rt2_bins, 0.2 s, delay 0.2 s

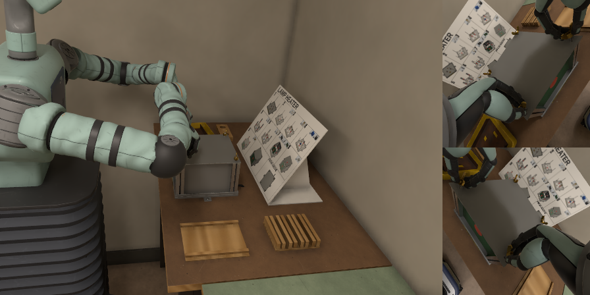R 420 13 151, -27 -5 -96, 94 18 -27, 5, tips 13 30 104, 20 48 105, 5 47 105. L 420 185 150, -27 6 -96, -94 20 28, 5, tips 13 -29 104, 20 -47 105, 6 -48 105. Base. Camera 287 -994 708, 22 86 -46, 98 -20 8

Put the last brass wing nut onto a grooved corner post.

0 126 128 128 129 125 128 255 127 128 128 128 128 128 128 128 128 127 128 128 128 125 128 255 128 128 128 128 128 128 128 128 128 128 128 128
